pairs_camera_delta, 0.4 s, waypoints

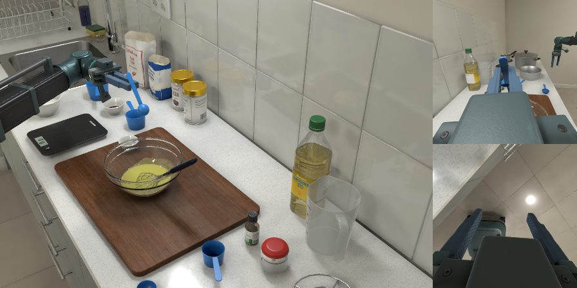R -49 544 626, 1 84 55, -24 53 -81, 80. L -218 -150 1224, 69 34 -64, -72 34 -61, 11. Camera 1748, -1 -83 -55

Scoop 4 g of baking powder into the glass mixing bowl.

R: position x=+0 y=+0 z=+0 | L: position x=-5 y=-11 z=-7 rotation rx=-0.5 ry=+2.5 rz=-3.5 grip=-11
